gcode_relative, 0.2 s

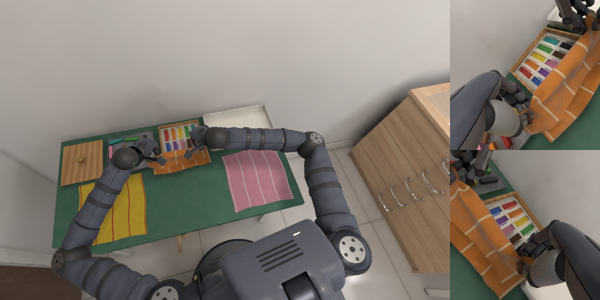R 570 53 97, 0 0 -100, 93 36 0, 1, tips 16 42 122, 20 58 125, 4 58 124, -13 54 122, -27 56 109. L 570 231 94, -1 0 -100, -93 38 0, 0, tips 15 -42 122, 22 -57 125, 4 -58 125, -13 -54 122, -28 -55 110. Base. Camera 110 106 924, 45 -16 -88, -28 -96 3

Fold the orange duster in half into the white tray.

T1 G91 G1 X-8.7 Y-0.1 Z-5.8 A0.0 B0.0 C0.0 S0.6
T2 G91 G1 X-8.4 Y0.1 Z-6.5 A0.0 B0.0 C0.0 S0.3
